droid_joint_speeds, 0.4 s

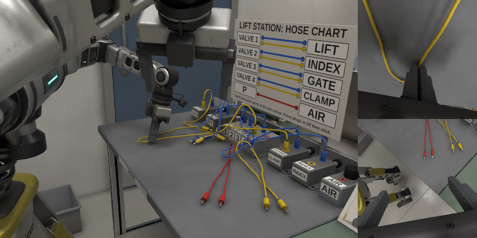R joints 134 68 -100 111 133 -85 -24, 358 -206 318, 10 51 -85, 96 -28 -5, 100. L joints 91 73 -105 115 96 -86 -127, 322 313 19, -25 -4 -97, 20 -98 -1, 3. Torso joints 386. Base. Camera 287 -673 431, 12 94 -33, 99 -12 0

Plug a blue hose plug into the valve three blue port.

[0.00, 0.00, 0.00, 0.00, 0.00, 0.00, 0.00, 0.09, -0.01, 0.01, 0.00, 0.03, 0.00, 0.02, 0.01, 1.00, 0.000, 0.000, 0.000, 0.000]
